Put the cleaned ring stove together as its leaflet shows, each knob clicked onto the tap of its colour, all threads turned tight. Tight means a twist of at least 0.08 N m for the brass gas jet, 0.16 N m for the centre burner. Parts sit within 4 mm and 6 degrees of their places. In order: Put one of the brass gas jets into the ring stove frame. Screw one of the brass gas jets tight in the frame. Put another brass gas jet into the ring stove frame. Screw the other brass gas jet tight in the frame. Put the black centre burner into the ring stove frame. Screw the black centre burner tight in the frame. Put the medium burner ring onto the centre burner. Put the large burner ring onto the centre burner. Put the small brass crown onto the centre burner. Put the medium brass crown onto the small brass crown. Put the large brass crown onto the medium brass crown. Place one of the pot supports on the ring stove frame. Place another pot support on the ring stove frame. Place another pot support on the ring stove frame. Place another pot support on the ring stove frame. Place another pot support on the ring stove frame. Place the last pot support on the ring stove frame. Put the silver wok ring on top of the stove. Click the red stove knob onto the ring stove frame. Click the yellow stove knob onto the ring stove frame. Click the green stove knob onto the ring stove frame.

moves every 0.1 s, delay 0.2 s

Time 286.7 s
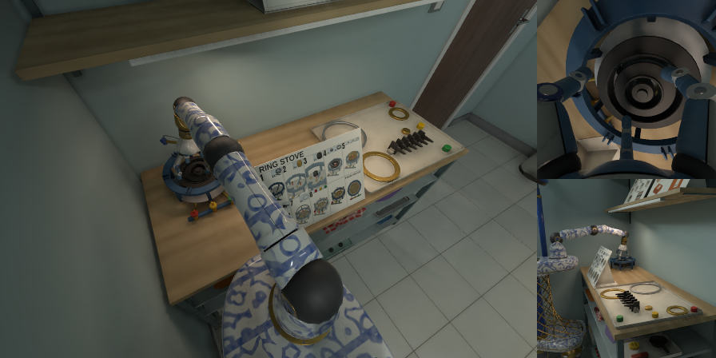C552 R424670398487597478550526583106t500439647i553530647m447531646e475597344

R500486499
R500489500
R500493500
hold
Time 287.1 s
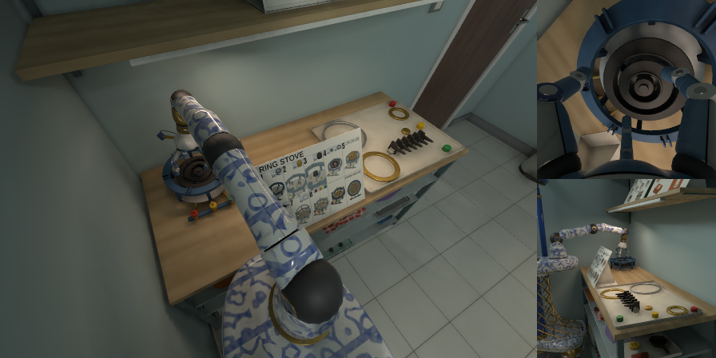C552 R424664398487597478550526583106t500439647i553530647m447531646e476594344

hold
hold
R513499502t500509500i496498499m505497500
R526499504t500515500i491495499m510494500
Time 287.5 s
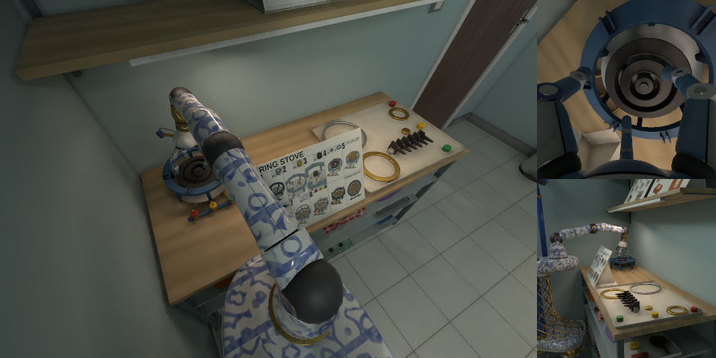C552 R424663398487597478550526583106t500439647i553530647m447531646e476594344

R539498506i490495500m511493500
R545498507t500507500i489494500m511493500
R550497508i489494500m510494500
R554497509t500502500i490494500m510494500
